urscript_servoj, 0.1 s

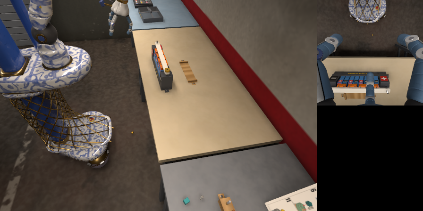R joints 5 14 12 100 -1 83 -54, 412 34 1127, -30 0 -96, 47 87 -14, 111, tips 0 -64 147, 55 31 147, -55 32 146. Torso joints 585. Base. Camera 436 -961 1607, 15 64 -75, 98 -19 3
servoj([0.0916, 0.2513, 0.2018, 1.7371, -0.0156, 1.4568, -0.9439])
rq_move(56)
set_thumb([0.000, -0.064, 0.147])
set_index([0.055, 0.031, 0.147])
set_middle([-0.055, 0.032, 0.146])
set_torso([0.585])
set_base([0.000, 0.000, 0.0000])

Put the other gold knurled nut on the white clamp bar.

servoj([0.0917, 0.2480, 0.2019, 1.7403, -0.0152, 1.4557, -0.9439])
set_index([0.055, 0.032, 0.147])
set_middle([-0.055, 0.031, 0.147])
set_base([-0.062, 0.000, 0.0001])
